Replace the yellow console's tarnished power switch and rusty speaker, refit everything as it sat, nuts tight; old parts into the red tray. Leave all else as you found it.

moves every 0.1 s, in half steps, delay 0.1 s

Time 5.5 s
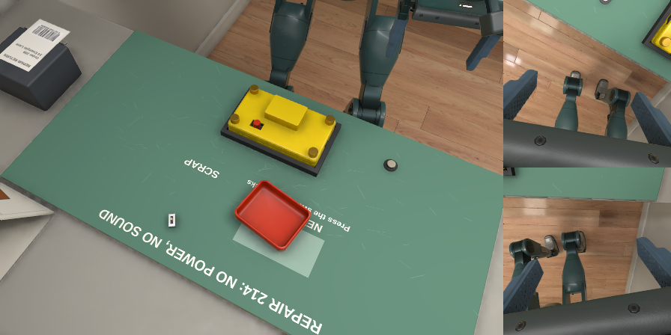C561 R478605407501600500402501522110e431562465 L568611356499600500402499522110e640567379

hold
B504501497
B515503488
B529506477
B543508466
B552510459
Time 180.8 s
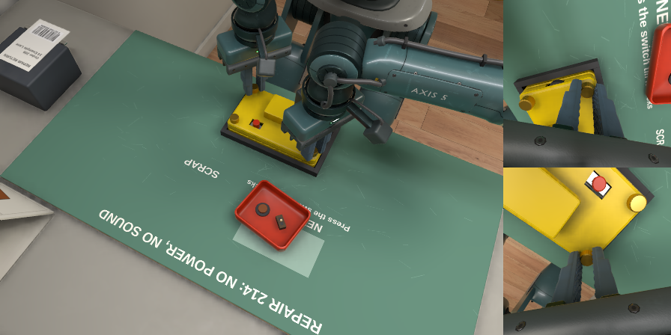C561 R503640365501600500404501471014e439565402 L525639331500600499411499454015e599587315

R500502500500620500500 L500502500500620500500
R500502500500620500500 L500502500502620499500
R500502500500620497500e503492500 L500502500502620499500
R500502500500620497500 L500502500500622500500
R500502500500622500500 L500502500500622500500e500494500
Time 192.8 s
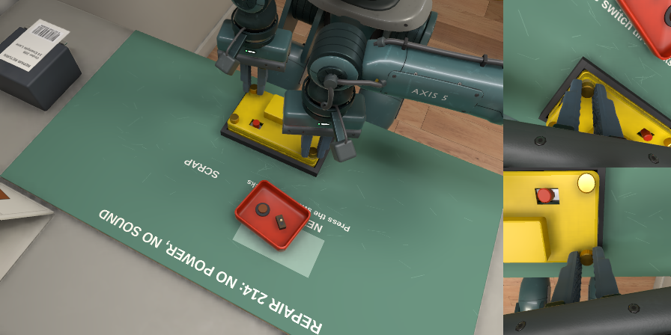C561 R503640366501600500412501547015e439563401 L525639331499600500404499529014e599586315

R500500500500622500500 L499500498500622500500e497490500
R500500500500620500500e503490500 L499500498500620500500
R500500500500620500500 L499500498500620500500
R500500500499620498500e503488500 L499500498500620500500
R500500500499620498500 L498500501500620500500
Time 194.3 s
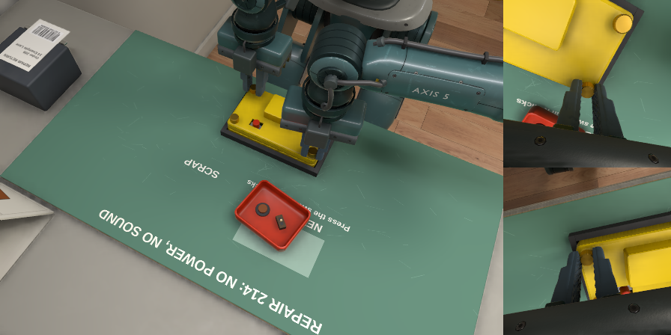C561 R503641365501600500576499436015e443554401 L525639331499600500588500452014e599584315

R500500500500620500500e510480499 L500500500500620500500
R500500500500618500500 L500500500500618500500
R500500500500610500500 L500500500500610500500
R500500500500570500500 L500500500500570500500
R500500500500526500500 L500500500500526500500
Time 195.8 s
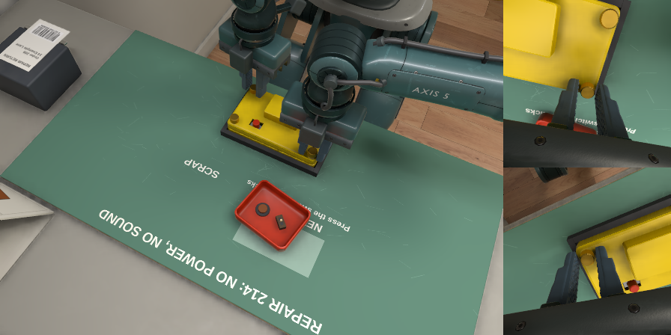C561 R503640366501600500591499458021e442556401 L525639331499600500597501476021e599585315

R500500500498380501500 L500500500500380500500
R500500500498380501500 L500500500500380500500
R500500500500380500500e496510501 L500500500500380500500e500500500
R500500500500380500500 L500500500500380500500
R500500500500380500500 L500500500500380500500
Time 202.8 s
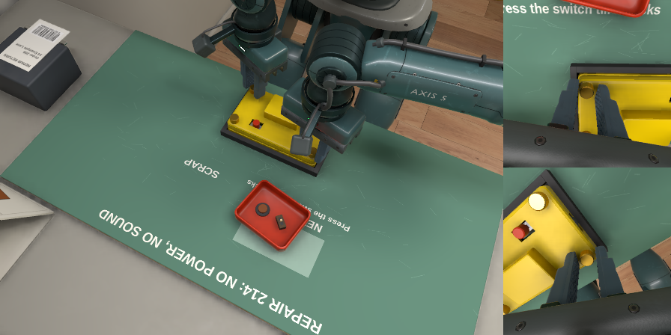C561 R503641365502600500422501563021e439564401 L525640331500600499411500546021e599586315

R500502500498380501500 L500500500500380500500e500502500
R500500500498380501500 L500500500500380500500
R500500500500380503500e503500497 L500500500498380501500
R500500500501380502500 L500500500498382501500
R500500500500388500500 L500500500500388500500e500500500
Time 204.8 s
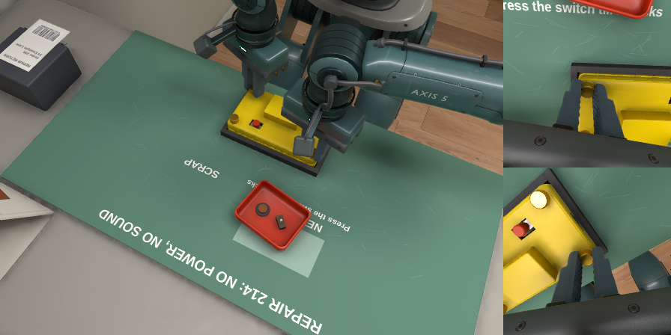C561 R503641365501600500444500583014e440563401 L525640331500600500429500570015e599586315

R500500500500616500500 L500500500500616500500
R500500500500616500500 L500500500500616500500
R500500500499616498500e503490500 L500500500500616500500e500494500
R500500500499614498500 L500500500500614500500
R500500500502616499500 L500500500500616500500
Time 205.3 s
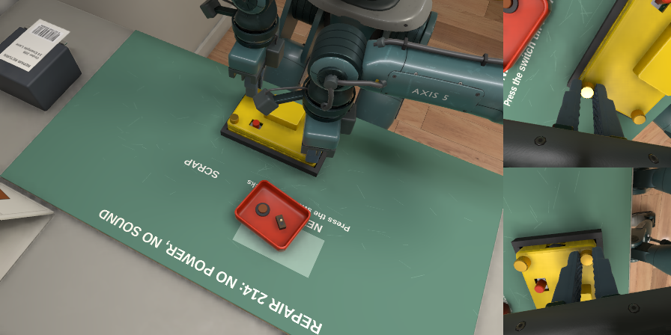C561 R503641365501600500556500583014e441560401 L525640331499600500538501593015e599585315

R500500500502616499500e506488500 L500500500500616500500
R500500500500616500500 L500500500500616500500
R500500500500614500500 L500500500500616500500e500492500
R500500500500616500500 L500500500500616500500
R500500500500616500500e506484500 L500500500500616500500
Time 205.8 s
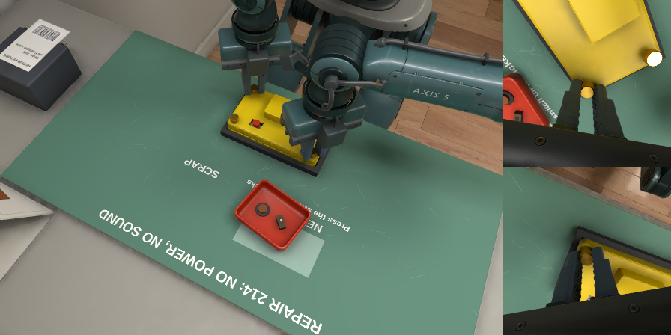C561 R503641365501600500600499492014e442557401 L525640331499600500599501511016e599584315

R500500500500610500500 L500500500500608500500
R498500501500568500500 L500500500500568500500
R500500500500526500500
R500500500500506500500
hold
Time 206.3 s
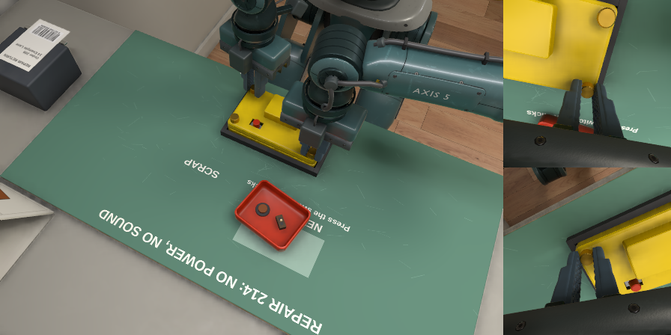C561 R503641365501600500576499435015e443555401 L525640331499600500587501452015e599584315

R500500500500508500500 L500500500500508500510
R500500500500540500500 L500500500500540500509
R500500500500568500500 L500500500500568500500
R500500500500550500500 L500500500500552500500
R500500500500520500500
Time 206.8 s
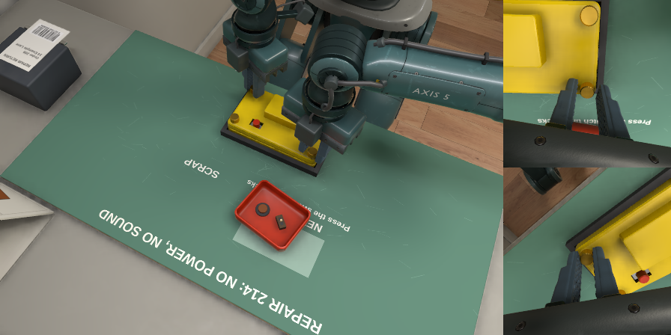C561 R503641365501600500551500414014e443554401 L525640331499600500568501427024e599584315

L500500500500504500500
hold
hold
hold
R500500500500500500510
hold
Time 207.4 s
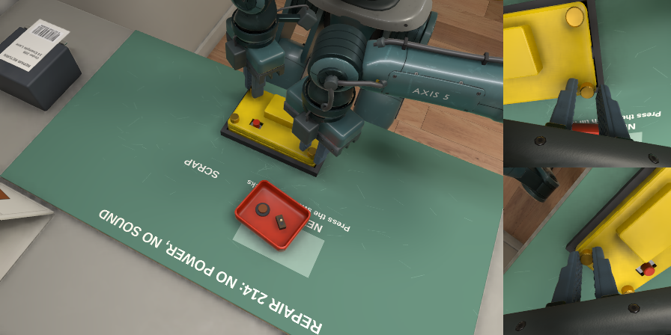C561 R503641366501600500548500412016e443554401 L525640331499600500565501424024e599584315

hold
hold
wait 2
R500486500e502486506 L500486500
R498470501500496500526 L502470499500496500527e502478499
R490456506500478500500 L510456494500478500500
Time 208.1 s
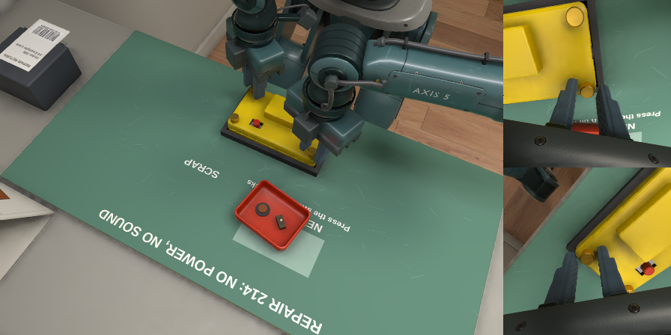C561 R503640365501600500548500412024e444553401 L525639331499600500565500424024e599584315

R476452513500456500500 L522452489500456500500
R466456519500434500500 L532456482500434500500
R459462523500420500500 L541462477500420500500
R459466523500418500500 L541466477502420499500e545478503
R463472519500426500500 L537472481502428499500
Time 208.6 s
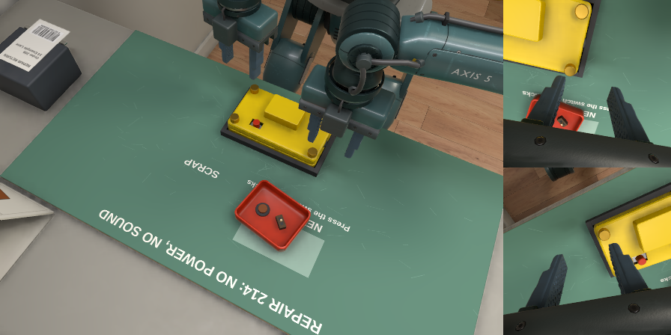C561 R496628369501600500582499443050e437551413 L532627327499600500592501461051e607578315

R473482515501446502500 L528480486499446498500
R482490510501466502500 L518488490499466498500
R493494504500484500500 L509494495500484500500
hold
L500500500
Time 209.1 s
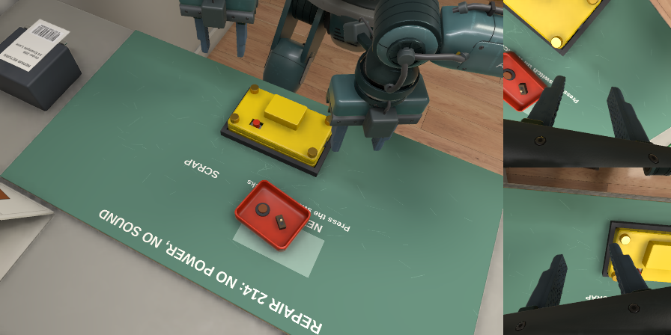C561 R490623373501600500599499484050e433553421 L539622324499600500600501504051e613575316

hold
hold
hold
hold
hold
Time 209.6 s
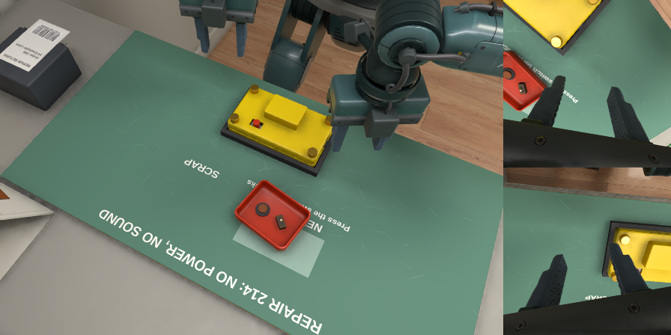C561 R490623373501600500599499483050e433553421 L539622324499600500600501503051e613575316

hold
hold
hold
hold
hold
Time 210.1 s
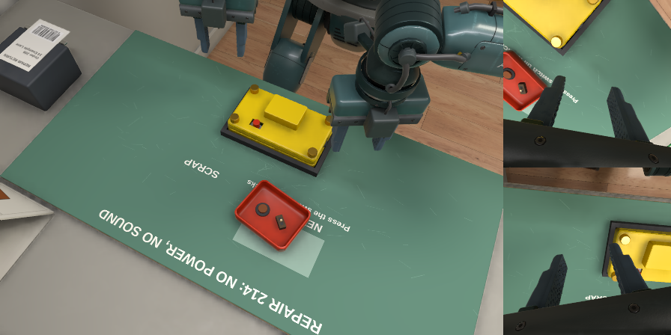C561 R490623373501600500599499483050e433553421 L538622324499600500600501503051e613575316

done
